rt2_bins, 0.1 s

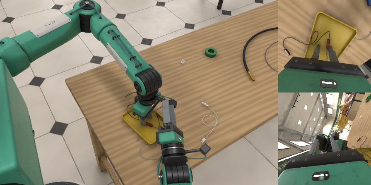R 549 -25 186, 34 89 31, 50 11 -86, 40. L 522 64 18, 1 0 -100, -87 -50 -1, 30. Camera 259 -420 789, 29 60 -75, 91 -42 1

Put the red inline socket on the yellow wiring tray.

0 128 128 128 128 128 128 163 128 128 132 128 128 128 186
